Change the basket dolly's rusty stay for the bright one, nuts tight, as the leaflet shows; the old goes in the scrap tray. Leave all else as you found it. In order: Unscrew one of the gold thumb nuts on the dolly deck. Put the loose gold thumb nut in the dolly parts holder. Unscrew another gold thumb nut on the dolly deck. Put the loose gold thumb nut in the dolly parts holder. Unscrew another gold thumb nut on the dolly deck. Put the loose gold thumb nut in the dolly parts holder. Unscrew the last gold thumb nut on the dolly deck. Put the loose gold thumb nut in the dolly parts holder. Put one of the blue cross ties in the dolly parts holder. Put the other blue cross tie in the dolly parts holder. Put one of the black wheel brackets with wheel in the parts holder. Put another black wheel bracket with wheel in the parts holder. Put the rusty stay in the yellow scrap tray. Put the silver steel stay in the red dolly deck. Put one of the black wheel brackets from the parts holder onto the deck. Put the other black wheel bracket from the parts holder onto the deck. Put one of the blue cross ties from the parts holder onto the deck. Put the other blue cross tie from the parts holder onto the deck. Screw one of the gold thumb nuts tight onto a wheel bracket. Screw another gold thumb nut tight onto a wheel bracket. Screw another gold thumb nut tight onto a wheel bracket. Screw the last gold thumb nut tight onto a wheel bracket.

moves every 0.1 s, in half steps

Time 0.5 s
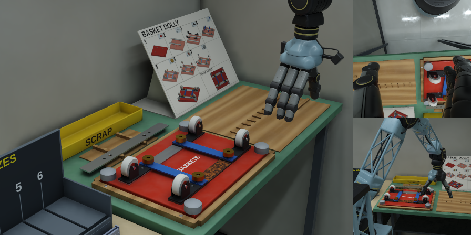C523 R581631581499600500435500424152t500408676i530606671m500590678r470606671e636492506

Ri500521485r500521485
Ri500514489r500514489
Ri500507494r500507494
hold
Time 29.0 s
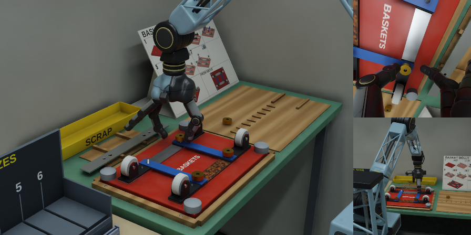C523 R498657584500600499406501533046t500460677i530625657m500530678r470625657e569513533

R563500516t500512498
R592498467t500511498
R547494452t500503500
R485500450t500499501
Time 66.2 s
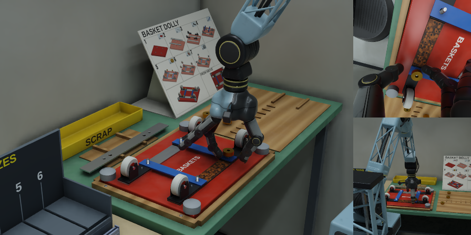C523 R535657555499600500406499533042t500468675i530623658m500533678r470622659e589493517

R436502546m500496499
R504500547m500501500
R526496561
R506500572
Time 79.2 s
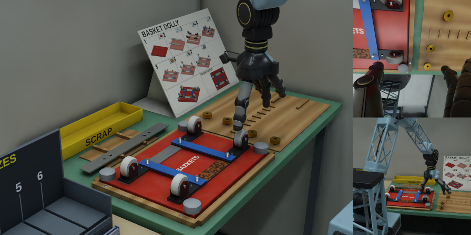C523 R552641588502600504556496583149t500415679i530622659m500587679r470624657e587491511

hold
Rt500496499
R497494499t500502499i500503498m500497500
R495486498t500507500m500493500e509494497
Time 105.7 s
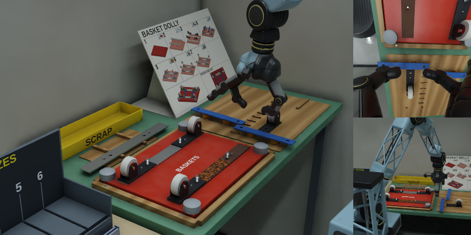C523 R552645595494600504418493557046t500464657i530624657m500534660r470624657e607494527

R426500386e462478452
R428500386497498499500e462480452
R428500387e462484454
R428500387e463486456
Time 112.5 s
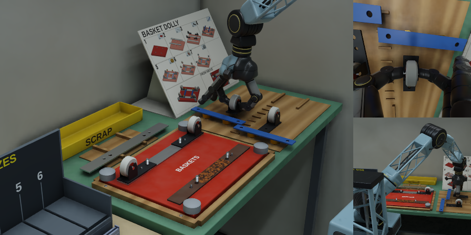C523 R547664647494600503417493555023t500473657i530606672m500519660r470595676e602530562

R497522497t500502499i500501500m500496499
R499510498t500499500i500501500m500500501
Rm500500499
Rt500499500m500500499
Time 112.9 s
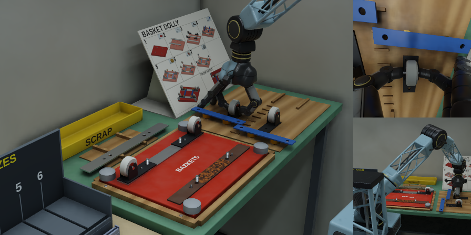C523 R546667646494600504417492555026t500471657i530606671m500521660r470595676e601531563

Rt500499500m500501499
Rt500497500m500503500
Rt500493500i500507495m500509500r500510495
Rt500491502m500513500r500516491
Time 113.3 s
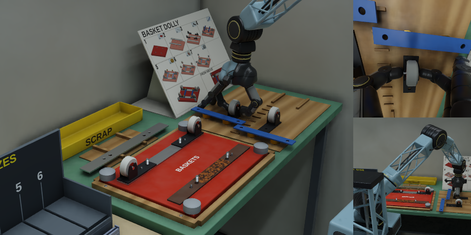C523 R546667646494600504417492555036t500467657i530607671m500527660r470600673e601531563

Rt500494501i500513490m500509500r500517490
Rt500498500i500511492r500515490
R499484498r500511492
R499458496t500501500r500509494
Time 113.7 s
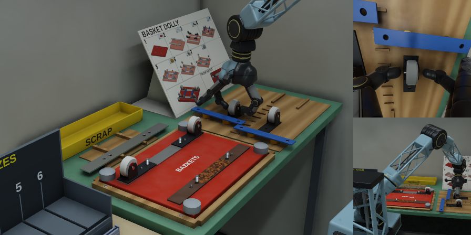C523 R546666646494600504417492555046t500464658i530616665m500533660r470616663e601530563

R496434482500520500500i500505496r500506496
R490424459500554500500i500505495r500505496
R482428436500578500500i500505495
R477452417499584498500i500505496
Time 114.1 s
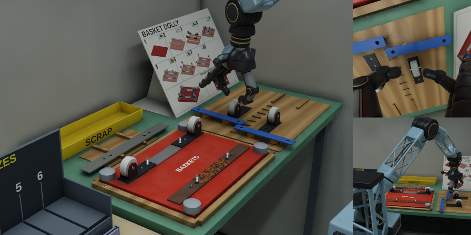C523 R544651637495600507445492583046t500464658i530618662m500533660r470622659e597518552

R477478406497584499500i500506495r500503497
R475492401497582499500i500503497
R475496399497582499500i500504496
R475498399497582499500
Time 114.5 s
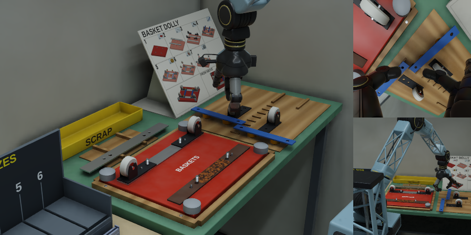C523 R539649616499600507502493600045t500464658i530623658m500533660r470622659e586507536

R475500399497582499500
R475500399497582499500e457470432
R475500399497582499500
R475500399498584501500
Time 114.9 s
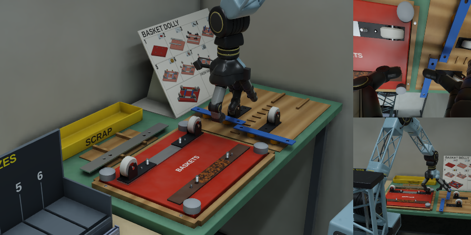C523 R535649598502600505551494586045t500464658i530625657m500533660r470622659e577501522

R473500395500586500500
R473498395500586500500
R474500397497584499500
R474500397498584501500
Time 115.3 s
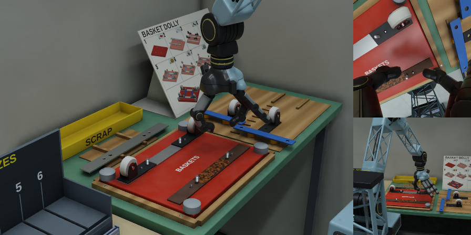C523 R530649577504600503591495540045t500464658i530625657m500533660r470622659e569496506

R474502397498584501500
R474502397498586501500
R476514402498588501500
R478530408500590500500
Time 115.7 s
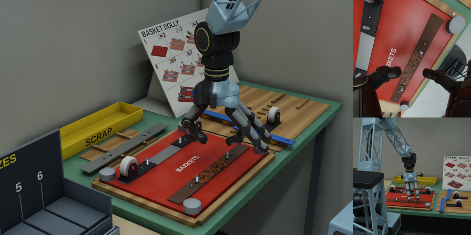C523 R525650555503600500598497479045t500464658i530625657m500533660r470622659e564493492

R484544431500574500500
R491554463500546500500e463522498
R498544488498520501500
R499522498
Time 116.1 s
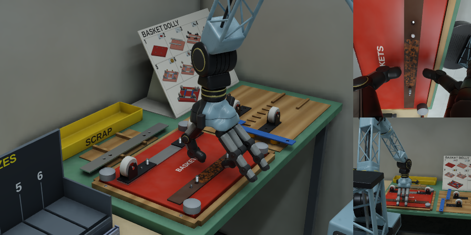C523 R523660546503600498583497444045t500464658i530625657m500533660r470622659e557497489

R500504500500500500500
hold
hold
R500500500
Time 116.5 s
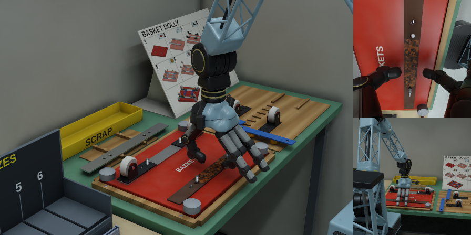C523 R523660546503600498583497444045t500464658i530625657m500533660r470622659e556497489

R500506500
R501516502
R501522502
R501522502m500498500r500503497
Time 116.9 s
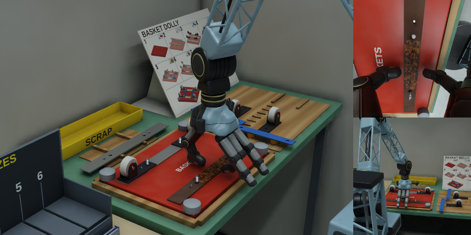C523 R523664546503600498583496444045t500464658i530625657m500533660r470622659e555499490

R500516500t500503500m500495500
R500510500
Rt500503500m500495500r500503497
R502502499t500505500m500495500
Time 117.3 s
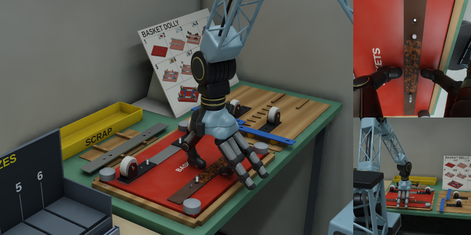C523 R523665546503600499583497444037t500467658i530625657m500528660r470621660e554500491

Rt500505500m500495500
Rt500505500m500495500
Rm500495500
Rt500503500m500495500
Rt500499500m500499500
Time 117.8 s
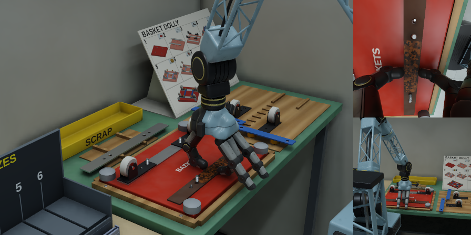C523 R523665546503600499583497444028t500471658i530625657m500523660r470621660e554500491

Rt500501499i500496504m500495498r500502498
R500500500i500494505r500499500
Rt500503499i500493506m500494498r500499501
R501498502t500504499i500495504r500499500
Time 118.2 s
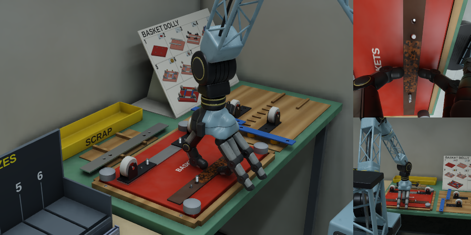C523 R523665546503600498583497444028t500471658i530619662m500522660r470617664e554500491

Ri500493505m500493498r500500499
R501496502t500505499i500493505m500492497r500499501
Rt500506498i500493505m500491496r500492505
Rt500507497i500493505m500490495
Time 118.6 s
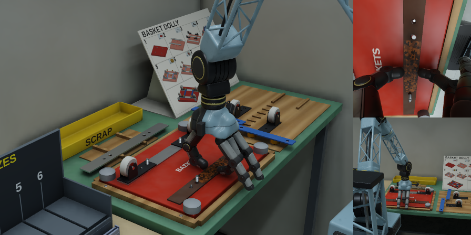C523 R523665546503600498583497444027t500471658i530612667m500522661r470615665e554500491

R500496500t500508497i500493504m500489495
Ri500494503r500492505
R500496500i500495503m500487494
R500494500t500509496i500494503m500486493r500493504
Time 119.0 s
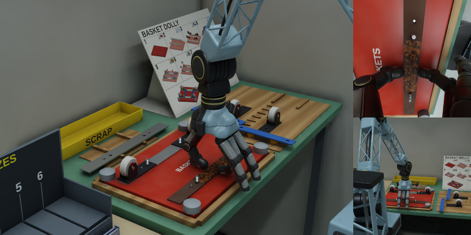C523 R523665546503600498583497444027t500471659i530604672m500522661r470604672e554499491

R500490500i500493504r500493504
R500486500i500494503r500493503
R500482500
R500472500i500497501r500497501
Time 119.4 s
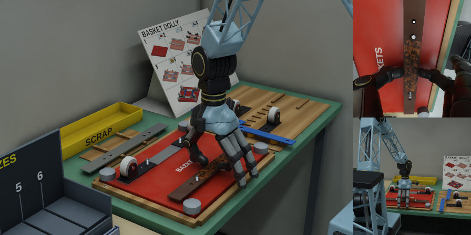C523 R523662546503600498583497444027t500471659i530597675m500522661r470596675e555498490

R499466498
R499474498
R500486500
hold
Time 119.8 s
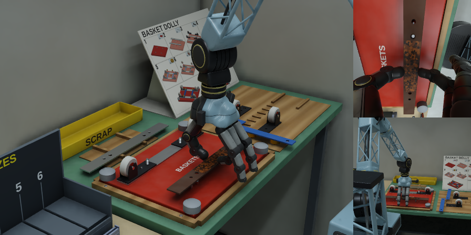C523 R523658546503600498583497444027t500471659i530595676m500522661r470596676e558496488

hold
R497466503
R485438512
R458428530
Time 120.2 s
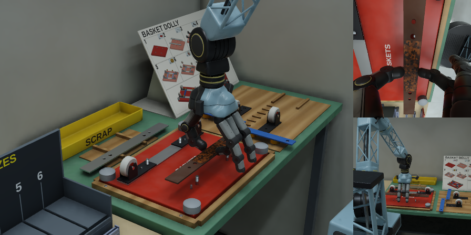C523 R521650548503600498583497444027t500472659i530595676m500522661r470596675e561494485

R429444551
R406470565
R401488569
R400498571502500499500e437554539
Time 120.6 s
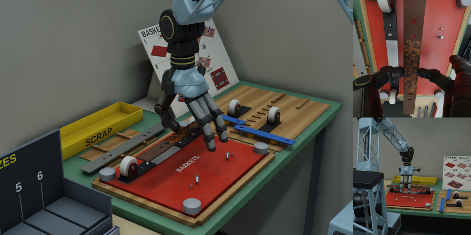C523 R502644560504600498583496444027t500471659i530595676m500522661r470596676e553499488

R398498572e441558542
R398498572e443562542
R398498572503500501500e443566542
R398500572e445572543
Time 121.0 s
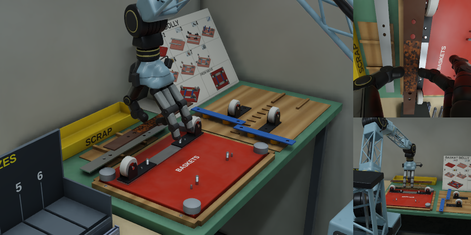C523 R484644573505600499583495444027t500471659i530595676m500522661r470596676e540513497

R398498572e448576546
R398498572503500501500e452582551
R399498570
R408500564
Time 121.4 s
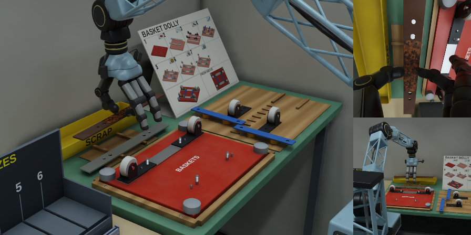C523 R460644589506600499583495444027t500471659i530595676m500522661r470596676e529530507

R417500559503500503500
R428498553
R439500543
R449502537
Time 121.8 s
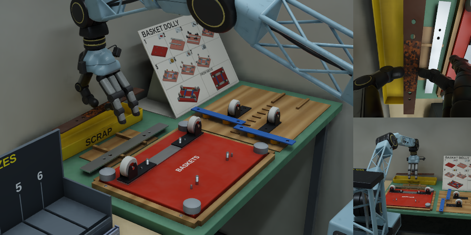C523 R446645599505600500583496444027t500471659i530595676m500522661r470596676e523549518

R453502536
R456508532
R463530526
R474544518
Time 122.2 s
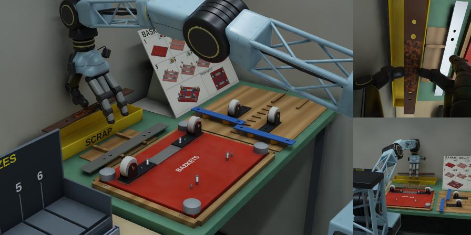C523 R439649604504600501583498444027t500474659i530595676m500524662r470596676e522568527

R482532510
R487518505496500495500
hold
R499500498499500496500i500499500m500471486r500499501 B500500500
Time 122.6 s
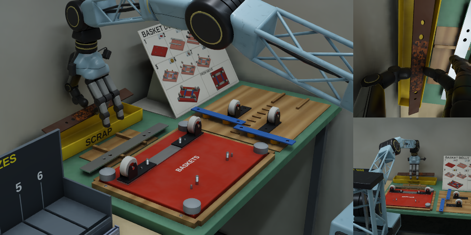C523 R436648606494600507583509445025t500487657i530595676m500535667r470596676e522560523

hold
hold
hold
hold
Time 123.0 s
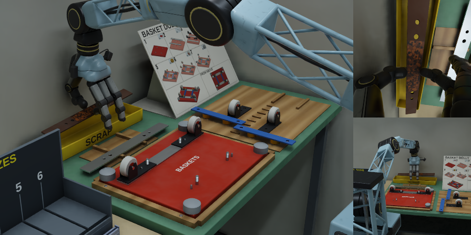C523 R437649605495600508583509445026t500478659i530594676m500527664r470595676e522557521

R496502501492502490500
R499504498492502488500
R502508495493502486500
R504512492493502486500
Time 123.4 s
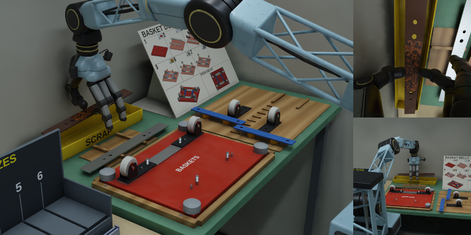C523 R438650605498600507583505445027t500474659i530594676m500524662r470595676e522558521

Rm500484492
R503504497495502491500
hold
hold
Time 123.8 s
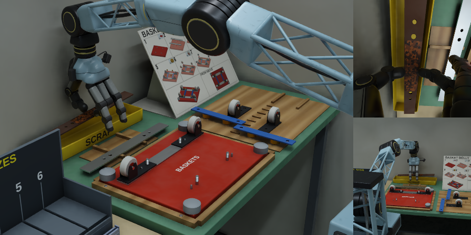C523 R438651604502600505583501444027t500473659i530594676m500523662r470595676e521563523

R504506494501500496500
R507514489504500494500
R504524488510500492500
R501524491514500491500
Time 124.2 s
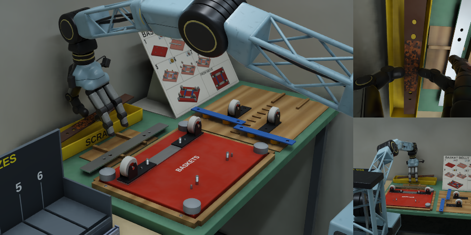C523 R439655602505599510583501444027t500473659i530594676m500523662r470595676e519563520

R498526494513500489500
R498526494513500489500t500507497m500489495e474528469
R501518497t500502499m500496499e482518473
Rt500499500m500501500
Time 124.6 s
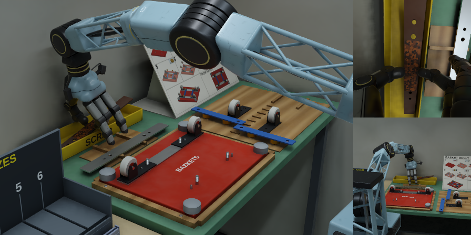C523 R438660602511598517583500444025t500473659i530594676m500522662r470595676e515567514

hold
R500498500t500496500i500512494m500506500r500512494
Rt500494500i500517491m500507499r500517491
R500498500t500496499i500521488m500505498r500517490
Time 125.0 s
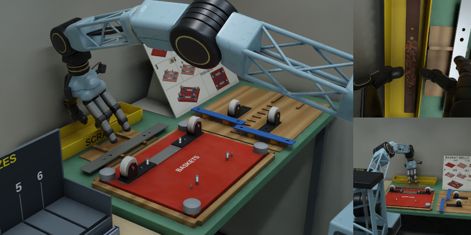C523 R438659602511598517583500444035t500469659i530607670m500527661r470608670e515567514

Rt500499499i500515491r500515490
Ri500512492r500513490
Ri500508493r500510492
Rr500505495
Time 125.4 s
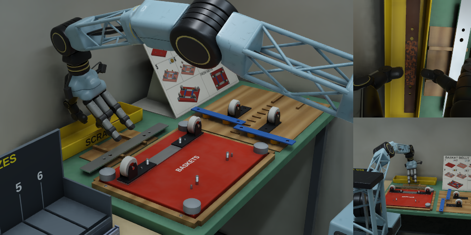C523 R439659602511598517583500444036t500469658i530621660m500529660r470621660e515567514

R500494500i500505496r500504496
R502474499i500503497
R505452496500498500500r500503497
R524438483491488505500i500505496e512432473
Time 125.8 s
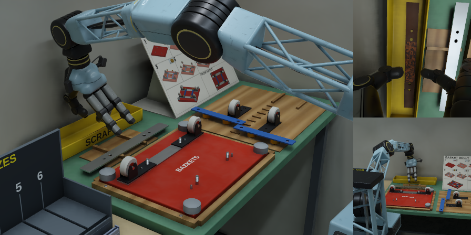C523 R439653601510598517584500445036t500469658i530619662m500529660r470620661e515564513

R545438471482476510500i500505496e519404459
R560456466477468512500r500503497e530400470
R560482466474466511500e537420497
R541500477479474507500r500503497
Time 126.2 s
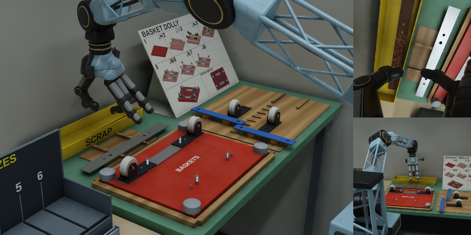C523 R450646594500600502594501465036t500469658i530624658m500529660r470619662e521545507

Rr500503497
Rr500506494
hold
hold
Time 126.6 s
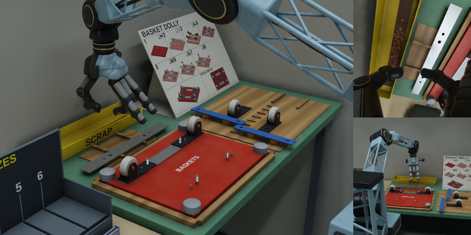C523 R451646593499600500595500467036t500469658i530624657m500529660r470618662e523543509

hold
Rt500499501m500501501r500505495
Rt500489510i500493505m500511510r500499500
Rt500468520i500482513m500533518r500489507
Rt500454518i500472517m500550516r500479512
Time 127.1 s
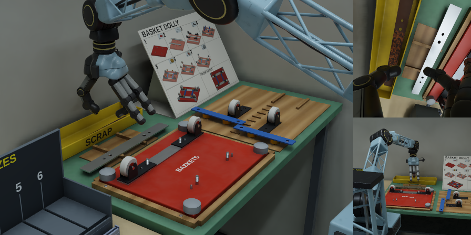C523 R451646594500600500594500467062t500457669i530617663m500543672r470612667e523543509

Rt500452508i500474515m500543508r500483510
Rr500490505
Rt500482497m500513498r500492503
hold
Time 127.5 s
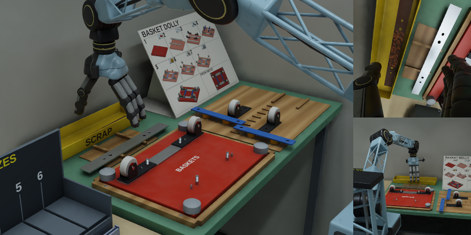C523 R451646594500600500594500467152t500410677i530592678m500587679r470595677e523543509

hold
R503494497499468498500t500502500i500497500m500498500r500496500
R507488495499436498500t500506500i500493500m500493500r500494500
R513488493499418498500t500509500i500491500m500490500r500491500
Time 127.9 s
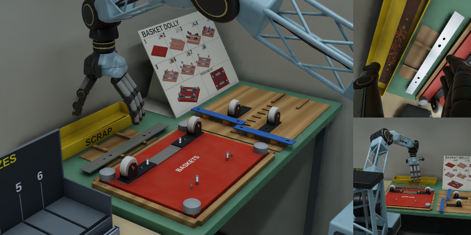C523 R452645593500600500599500488152t500411677i530587679m500586679r470587679e524541510

R514496491499412498500t500510499i500490499m500490499r500490499
R514500491499408498500t500509499i500490499m500490499r500490499
R516502490499408498500t500508499i500490499m500490499r500490499
R518500490500408500500t500507500i500490500m500490500r500490500
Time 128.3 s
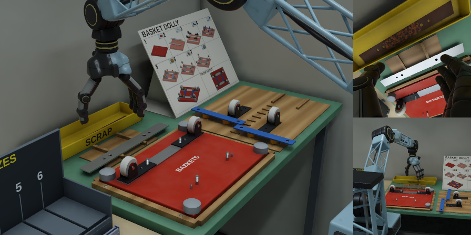C523 R455645592502600500586498551127t500422676i530573678m500572678r470573678e528536512

R521502486502408499500t500507500i500490500m500490500r500490500
R521504486502408499500t500507499i500489500m500489500r500489500
R520506484502406499500t500508499i500489500m500489500r500489500
R521508488500404500500t500508499i500489500m500489500r500489500
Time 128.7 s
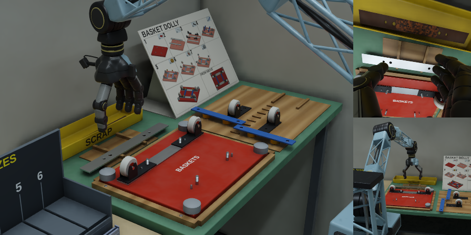C523 R459646589501600503536497593105t500431676i530560678m500560678r470560678e534529513

R521512488499404498500t500509500i500489500m500489500r500489500
R519514489502404499500t500509500i500489500m500489500r500489500
R515518488502404499500t500510500i500488500m500488500r500489500
R514518491500404500500t500510500i500488500m500488500r500488500
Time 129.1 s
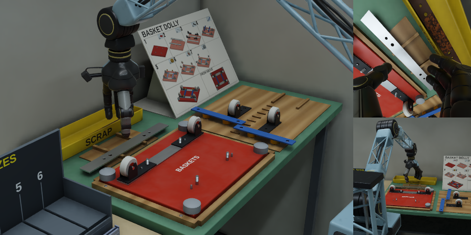C523 R462648586499600504468495595082t500440676i530547678m500546678r470547678e541524517

R511520494500404500500t500510500i500488500m500488500r500488500
R509522495501410502500t500510500i500489500m500490500r500489500
R507532495501438502500t500511500i500496500m500495500r500495500
R506540498498470501500t500512500i500496500m500497500r500496500
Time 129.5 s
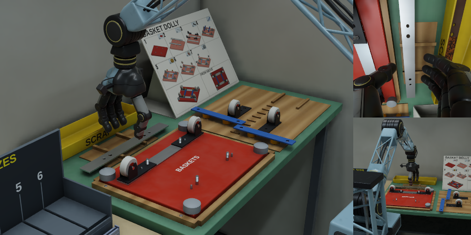C523 R464653585496600504420494560059t500452676i530534678m500534678r470535678e546523523

R502532499t500512500
R500512500t500501500i500499500r500499500
Rt500503500i500497500m500497500r500497500
Rt500502500i500500501m500499500r500499500
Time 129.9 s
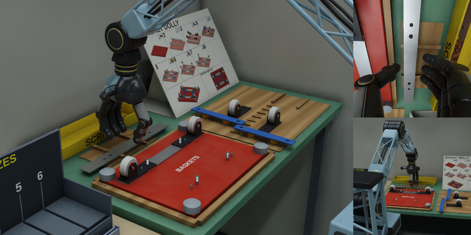C523 R464657585496600503418495556050t500459676i530533678m500533678r470533678e546525525

Rt500505500
R502502499t500505500i500501500m500501500r500501500
R506512498t500505499i500497499m500498500r500498500
R508526499500498500500t500501500i500500499m500501500r500501500
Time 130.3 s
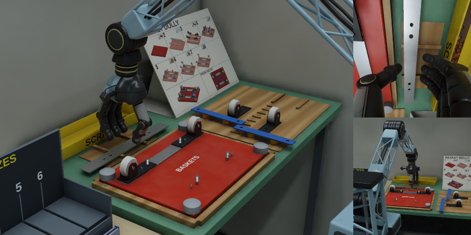C523 R465658585496600503418495557045t500464676i530533678m500532678r470532678e546526525

R506534500t500501500
R502532499i500501500
R498522501
R497510503t500501500i500499500m500499500r500498500
